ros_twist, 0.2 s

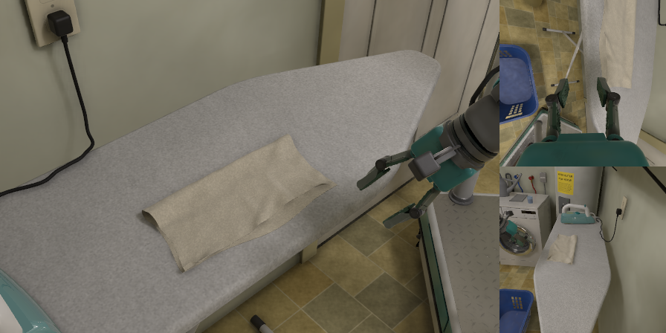R 718 497 958, 60 -6 -80, 59 -64 49, 50. Camera 854 1068 1521, 5 -74 -67, -100 -7 0

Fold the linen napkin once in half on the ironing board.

finished: true
